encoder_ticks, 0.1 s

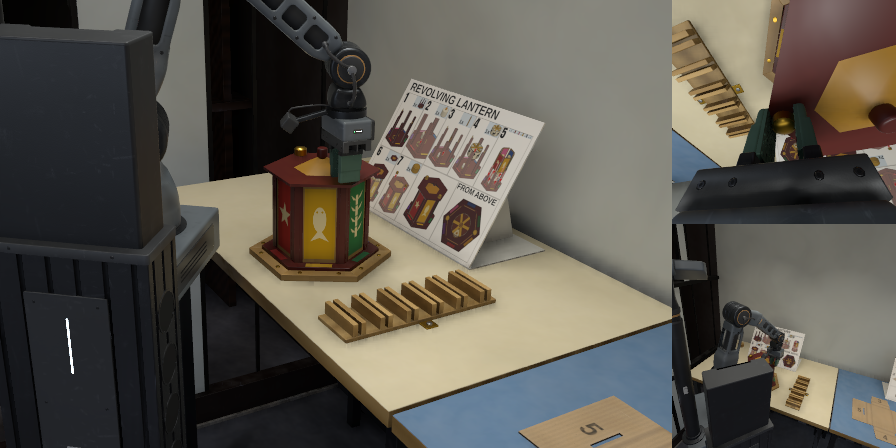R joints 72 8 124 0 48 165, 172 -338 993, 1 0 -100, 84 54 0, 24. Torso joints 506. Base. Camera -1200 -533 1449, 92 14 -37, 16 -99 2
2866,2136,3454,2052,2598,3926,24,506,0,0,2048

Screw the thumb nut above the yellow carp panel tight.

2868,2135,3455,2052,2598,3919,34,506,0,0,2048
